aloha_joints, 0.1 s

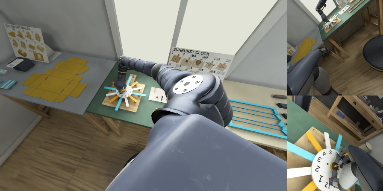R joints 45 41 -46 47 93 -91 -115, 512 -373 46, 0 -1 -100, -30 95 -1, 10, tips 16 29 106, 19 64 107, 7 44 70, -10 40 63, -21 39 57. L joints -46 56 51 122 103 -85 -63, 283 399 232, 0 0 -100, -35 94 0, 96, tips 15 29 113, 21 -122 113, 4 -123 115, -12 -123 111, -29 -118 91. Torso joints 788. Base. Head -54 55. Camera 92 -58 699, 34 -46 -82, -81 -59 0
[-0.796, 0.977, 0.886, 2.133, 1.806, -1.489, -1.098, 1.00, 0.015, 0.029, 0.113, 0.021, -0.122, 0.113, 0.004, -0.123, 0.115, -0.012, -0.123, 0.111, -0.029, -0.118, 0.091, 0.789, 0.723, -0.805, 0.822, 1.627, -1.581, -2.001, 0.10, 0.016, 0.029, 0.106, 0.019, 0.064, 0.107, 0.007, 0.044, 0.070, -0.010, 0.040, 0.063, -0.021, 0.039, 0.057, 0.788, 0.000, 0.000, 0.000, -0.939, 0.960]

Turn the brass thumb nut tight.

[-0.794, 0.979, 0.885, 2.132, 1.806, -1.488, -1.097, 1.00, 0.015, 0.029, 0.113, 0.021, -0.122, 0.113, 0.004, -0.123, 0.114, -0.012, -0.123, 0.111, -0.029, -0.120, 0.090, 0.584, 0.849, -0.666, 1.080, 1.684, -1.280, -1.553, 0.00, 0.019, 0.040, 0.102, 0.020, 0.052, 0.102, 0.007, 0.044, 0.067, -0.010, 0.040, 0.060, -0.020, 0.039, 0.055, 0.788, 0.000, 0.000, 0.000, -0.937, 0.959]
